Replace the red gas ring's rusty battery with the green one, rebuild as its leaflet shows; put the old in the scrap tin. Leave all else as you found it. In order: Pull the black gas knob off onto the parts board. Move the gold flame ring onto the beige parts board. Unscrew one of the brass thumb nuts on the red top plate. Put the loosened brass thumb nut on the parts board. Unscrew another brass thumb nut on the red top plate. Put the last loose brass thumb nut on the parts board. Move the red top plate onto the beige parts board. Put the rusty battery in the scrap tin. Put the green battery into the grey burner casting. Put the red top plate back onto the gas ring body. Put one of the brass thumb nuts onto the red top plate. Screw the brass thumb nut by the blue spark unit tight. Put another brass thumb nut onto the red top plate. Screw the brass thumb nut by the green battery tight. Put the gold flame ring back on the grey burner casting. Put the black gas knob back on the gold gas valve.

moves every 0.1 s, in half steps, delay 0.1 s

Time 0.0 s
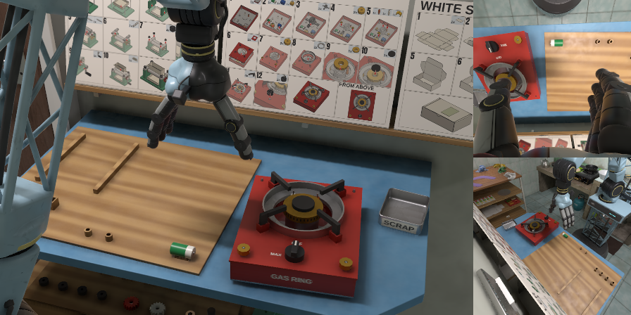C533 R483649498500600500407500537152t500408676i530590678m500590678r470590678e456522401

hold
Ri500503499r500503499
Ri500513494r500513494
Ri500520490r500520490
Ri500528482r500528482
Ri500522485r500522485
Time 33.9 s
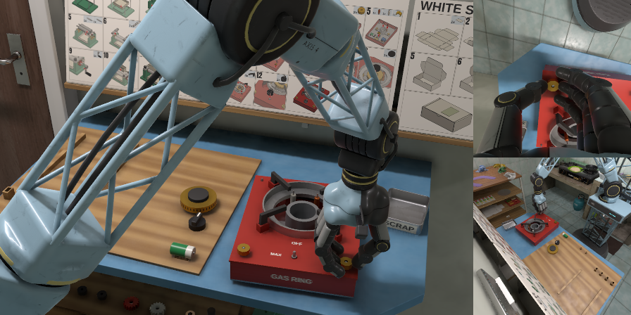C533 R553689459500600500400500503019t500479676i530515676m500522679r470515676e503542390

R500500500500470500500t500501499i500499499m500500499r500499499
Rt500500499i500500499m500501499r500500499
Ri500501500m500501500r500501500
Rt500499500i500502500m500501500r500502500
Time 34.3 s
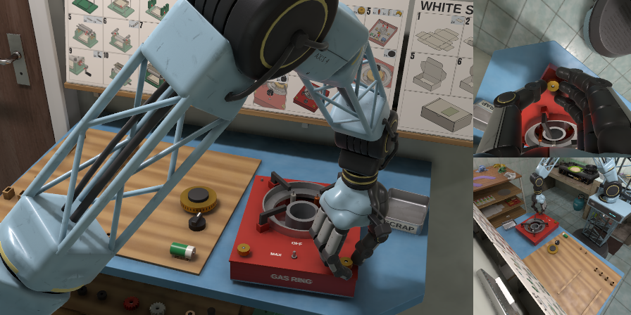C533 R553689459500600500404500472022t500478676i530515676m500523679r470516676e505543387

Rt500497500i500504500m500503500r500503500
Rt500493500i500508501m500506500r500508501
R500498500500506500500t500492500i500508501m500504500r500508501
R500498500500538500500t500495500i500507501m500501499r500507501
R500500498500578500500r500504501
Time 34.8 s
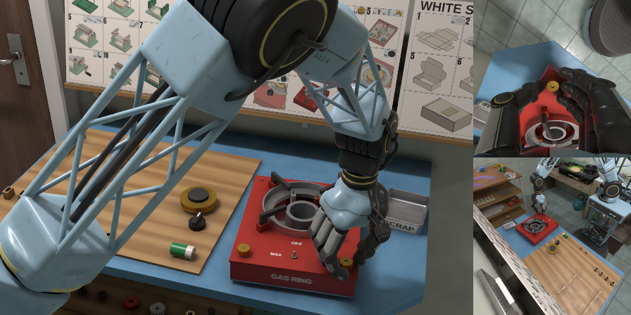C533 R553689459499600500403500475033t500472676i530523677m500528679r470523677e504543388

R498500498498602500500i500503501r500503501
R498498498498608500500
R500498500498608500500
R500498500498608500500
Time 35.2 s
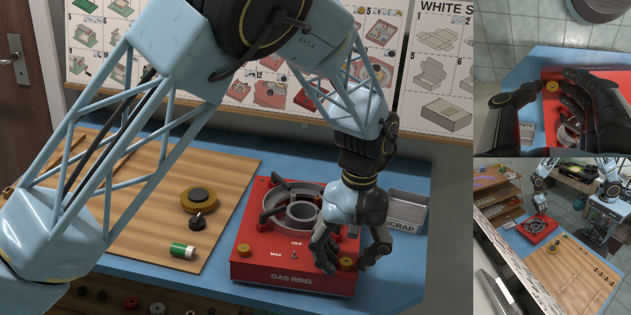C533 R552689459499600500406499535033t500471676i530526678m500527678r470526678e500541393

R500498500498606500500
R500500498498606500500
R498500498498606498500
R498500500498606498500
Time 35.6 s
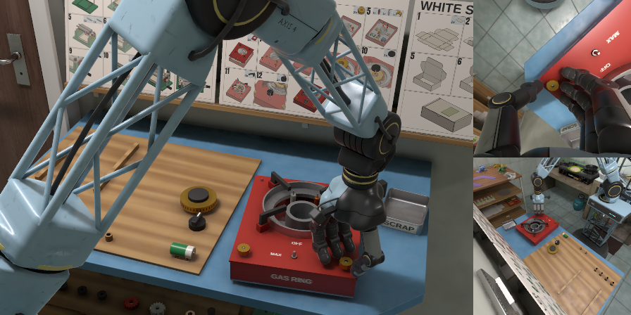C533 R552689459499600500456499590033t500471676i530527678m500527678r470527678e494539401

R498498500500604498500
R500500500500602500500
R500500500500602500500
R500502502498602500500
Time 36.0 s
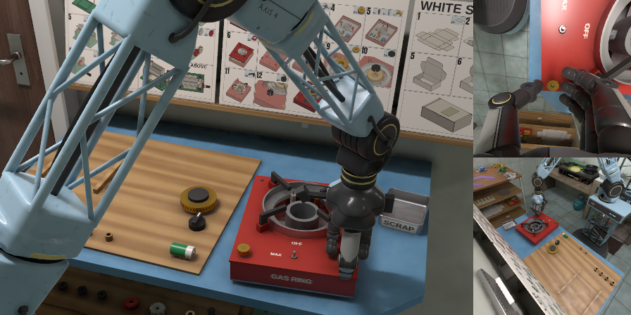C533 R552688458500600501529499596033t500471676i530527678m500527678r470527678e488538408

R498500500498602500500
R498500500498602500500
R500500500498602500500
R500500500498602498500
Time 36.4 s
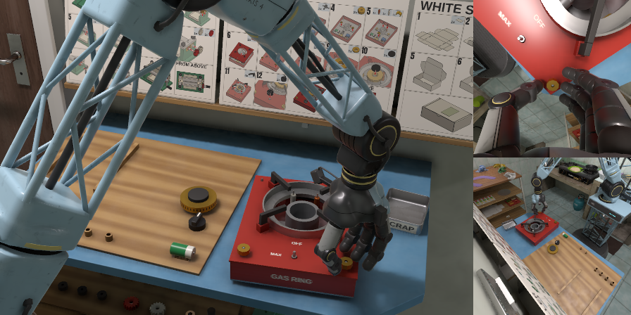C533 R552689459499600500585500553033t500471676i530527678m500527678r470527678e483538415

R500502500500602498500
R498500500500602498500
R500500500498602500500
R500502502498602500500
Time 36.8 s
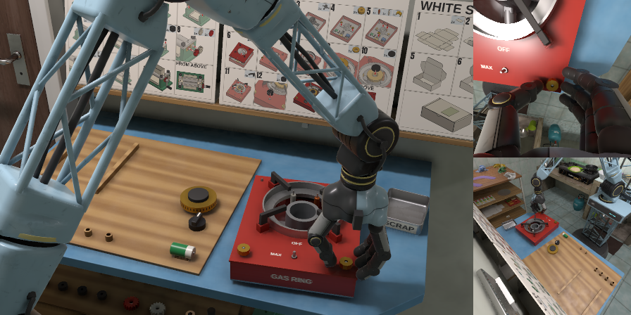C533 R552689459500600501599500483033t500471676i530527678m500527678r470527678e477540423

R500502500498602500500
R500500500500602498500
R500500500500602498500
R500502500498602500500
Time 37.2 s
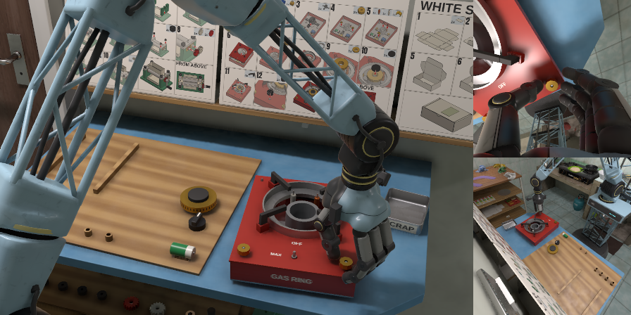C533 R552689459500600501555501416033t500471676i530527678m500527678r470527678e471543432

R502502500498602500500
R502500500498602500500
R500500500498602498500
R500500500498602498500t500503500i500497500m500498500r500497500
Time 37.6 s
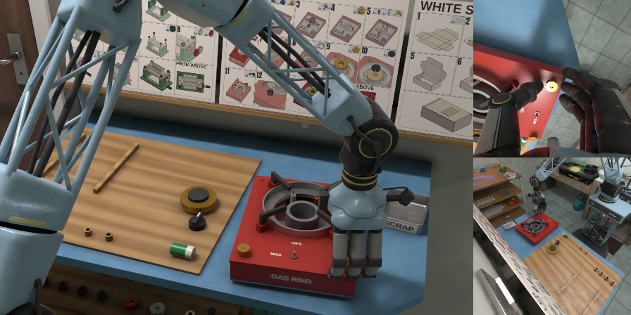C533 R552689459499600500495500400033t500471676i530527678m500527678r470527678e467546439

R500502500498602500500t500505500i500495500m500496500r500495500
R502500498500594500500
R502500498500558500500t500505500i500495500m500496500r500495500
R500500500t500505500i500496500m500496500r500496500
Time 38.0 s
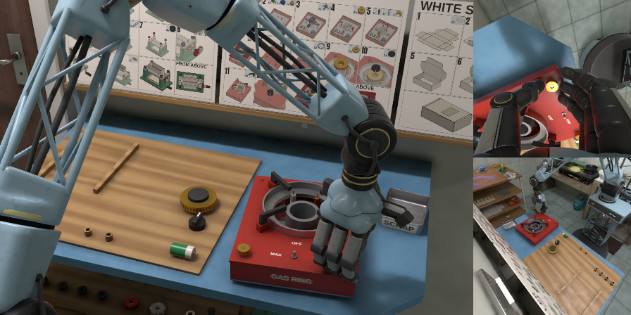C533 R553689459499600500431500428026t500474676i530523678m500524678r470523678e461551447

Rm500496500
R500500500500490500500t500502499i500500499m500501500r500500499
R498500500500456500500t500505498i500499499m500498499r500499499
R498500498500420500500t500509496i500497498m500496498r500497498
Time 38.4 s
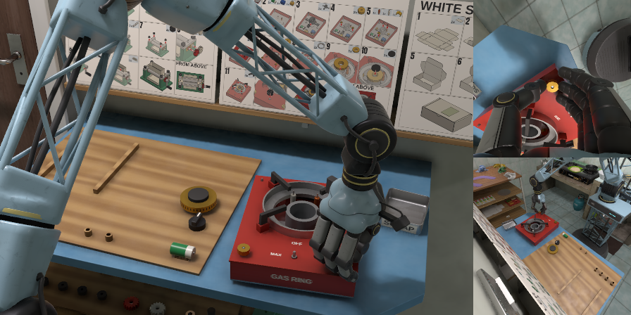C533 R553689459499600501426500433021t500477676i530519678m500522678r470519678e461551448

R500500498500400500500t500510496i500496499r500496499
R498500500502396500500t500510496i500496499m500495499r500496499
R498500500502396500500
R498498498502396500500t500509497
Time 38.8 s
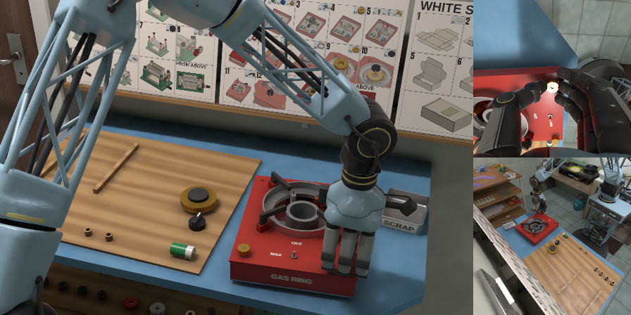C533 R553689459500600500479500402019t500479675i530516676m500521677r470516676e465547441

R497498496500396500500i500499500m500494498
R497498496500396502500
R497500496500396502500i500499500r500499500
R497498496502396502500
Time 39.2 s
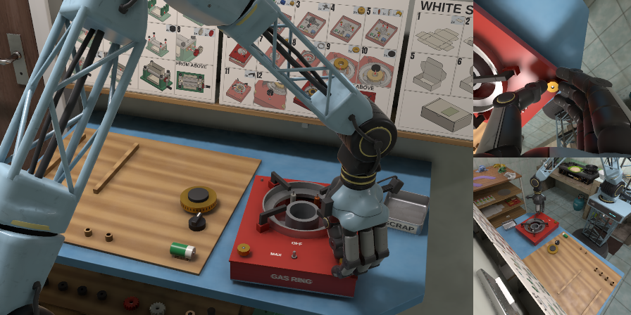C533 R552689459500600500549500413019t500479675i530515676m500521677r470515676e471543433

R499498496502396500500t500509497
R499498496502396500500
R499498496500394500500m500493498
R501498496500392502500
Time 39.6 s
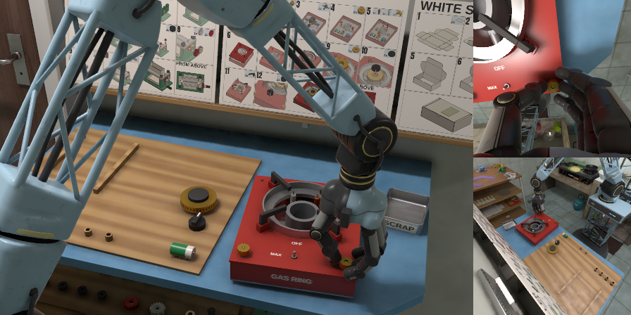C533 R552689459500600500595500468019t500480675i530514676m500522677r470514676e476540425

R501500496500392502500
R503498495502392502500m500492498
R504498497502392500500
R504498497502392500500i500499500
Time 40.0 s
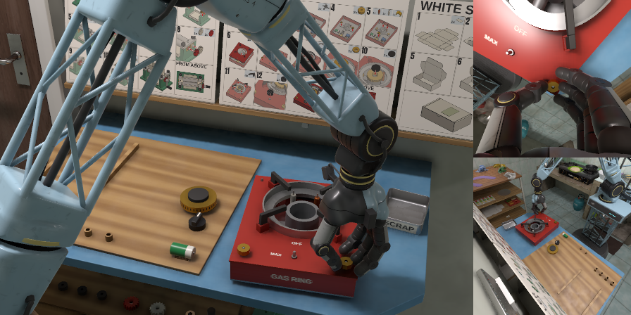C533 R552689459500600500591500542018t500480675i530514676m500522678r470514676e482539417

R504498497502392500500
R504498497500392502500
R504498499500392502500r500499500
R504500501502392500500
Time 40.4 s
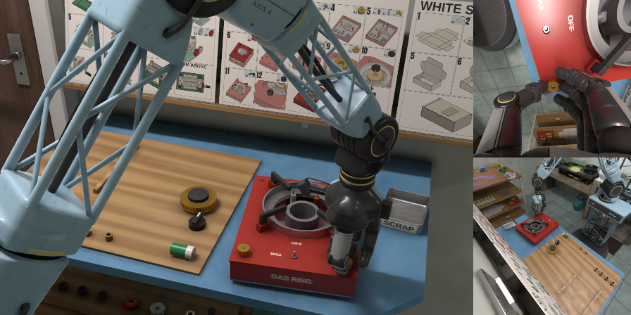C533 R552689458500600500537500593019t500480675i530513676m500522678r470514676e487538409

R504498501502392500500
R502498502502390500500
R502500502500390500500m500491497
R502498502502392500500
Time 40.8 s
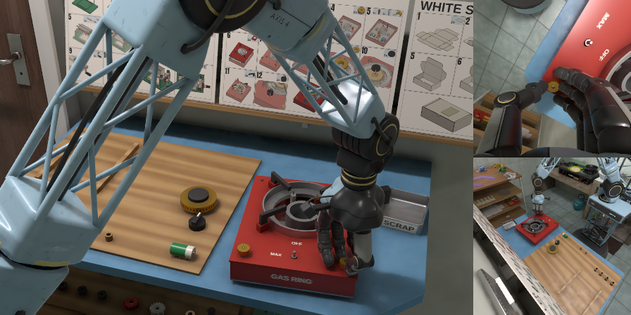C533 R552689458500600500463500593018t500480675i530513676m500522678r470513676e493539402

R501498504502392500500
R500498502502392500500
R500500502500392500500
R498498502500394500500
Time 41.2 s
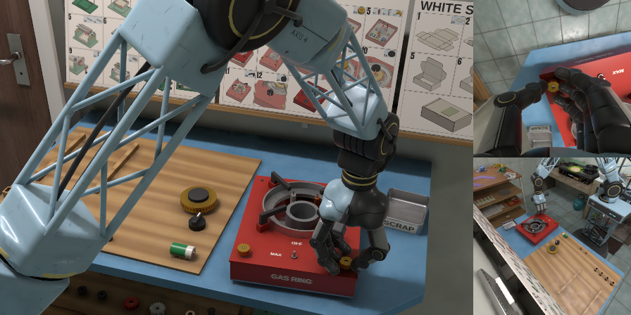C533 R553689458500600500409500541018t500480675i530513676m500522678r470513676e499540394

R498498502500396500500t500507498m500492498
R498498502502426500500t500503499m500497499
Rt500500499m500501500
R498500500500494502500t500499500i500501500r500501500
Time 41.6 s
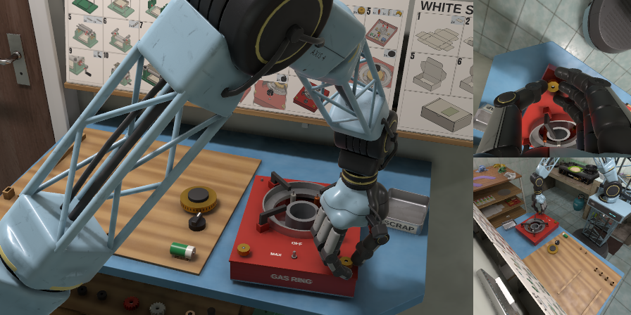C533 R553689459500600500403500475019t500480675i530513676m500522678r470513676e505543387

R498500500i500502500m500501500r500502500
Rt500499500m500501500
Rt500498500i500503500m500503500r500503500
Rt500494500i500508501m500506500r500508501
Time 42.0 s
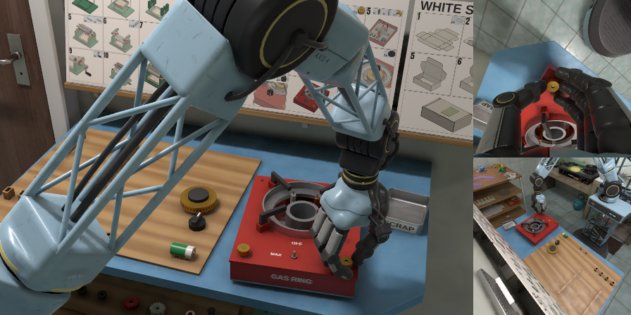C533 R553689459499600500404499472022t500478675i530515676m500524678r470515676e505543387

Rt500492500i500510501m500504500r500510501
R500500500500526500500t500494500i500509501r500509501
R500498500500568498500i500506501m500499500r500506501
R500498500498598498500r500503501
